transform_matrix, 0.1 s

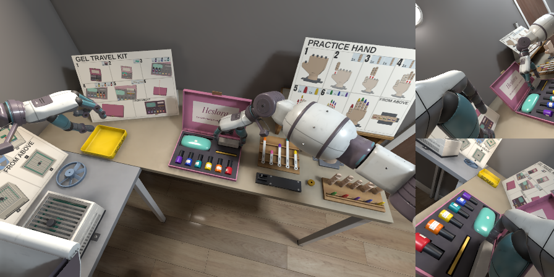R 616 37 48, 0 0 -100, 1 100 0, 56, tips 22 6 153, 21 109 155, 9 56 78. L 441 457 264, 35 -24 -91, -75 51 -42, 19, tips 21 -30 153, 23 -85 155, 8 -54 93. Base. Head 13 54. Camera 120 16 743, 57 13 -81, 22 -98 0
right matrix: -1.000 0.015 0.003 0.616 0.015 1.000 -0.004 0.037 -0.003 -0.004 -1.000 0.048; gripper: 0.056; thumb: 0.022 0.006 0.153; index: 0.021 0.109 0.155; middle: 0.009 0.056 0.078
left matrix: -0.565 -0.747 0.350 0.441 -0.825 0.512 -0.239 0.457 -0.001 -0.424 -0.906 0.264; gripper: 0.019; thumb: 0.021 -0.030 0.153; index: 0.023 -0.085 0.155; middle: 0.008 -0.054 0.093
base: 0.000 0.000 0.000
head: 0.224 0.949

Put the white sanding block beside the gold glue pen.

right matrix: -1.000 0.021 0.007 0.615 0.021 1.000 0.007 0.038 -0.007 0.007 -1.000 0.040; gripper: 0.041; thumb: 0.021 0.016 0.153; index: 0.021 0.100 0.155
left matrix: -0.565 -0.747 0.350 0.441 -0.825 0.512 -0.239 0.456 -0.001 -0.424 -0.906 0.265; thumb: 0.021 -0.031 0.153; index: 0.023 -0.084 0.155; middle: 0.009 -0.055 0.092
